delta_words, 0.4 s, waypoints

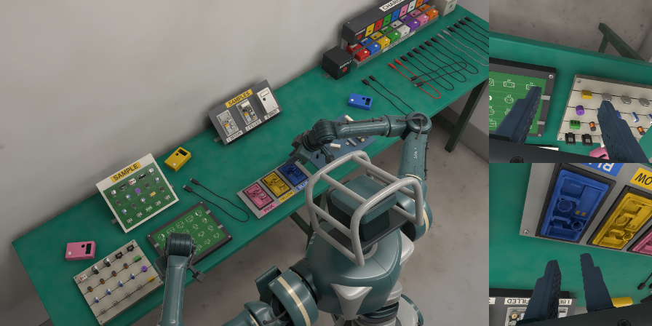R 116 1386 1024, -46 87 16, -35 -1 -94, 22. L -255 1341 592, -24 97 9, -79 -14 -60, 60. Base. Camera 1474, -3 81 59, 100 3 0

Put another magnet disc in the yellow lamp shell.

R right 98 down 1 away 100 ccw 29 L right 0 tipaway 0 B500500500
